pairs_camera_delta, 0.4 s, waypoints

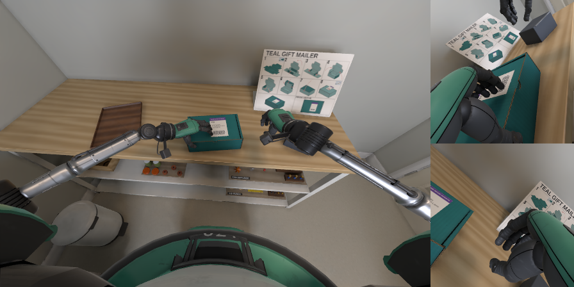R 193 -60 554, -6 25 97, -12 -96 25, 21, tips 16 28 125, 21 64 125, 4 64 125, -12 65 121, -27 66 110. L -56 -18 611, 40 37 84, -78 61 10, 75, tips 16 -2 125, 21 -92 125, 4 -91 125, -13 -92 122, -28 -93 108. Base. Head 2 50. Camera 561, 0 -60 -80

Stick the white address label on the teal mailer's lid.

R: position x=+0 y=+0 z=+0 grip=+1 thumb thumb_x=-1 thumb_y=-1 thumb_z=+0 index index_x=+0 index_y=+0 index_z=+0 middle middle_x=+0 middle_y=-1 middle_z=+0 ring ring_x=+1 ring_y=+0 ring_z=+0 | L: position x=-3 y=-3 z=+7 rotation rx=+0.1 ry=-0.1 rz=+0.1 grip=+1 thumb thumb_x=-3 thumb_y=+0 thumb_z=-1 index index_x=+0 index_y=+0 index_z=+0 middle middle_x=+0 middle_y=+0 middle_z=+0 ring ring_x=+0 ring_y=+0 ring_z=+0 | base forward=+0 left=+0 turn_left=+0.0
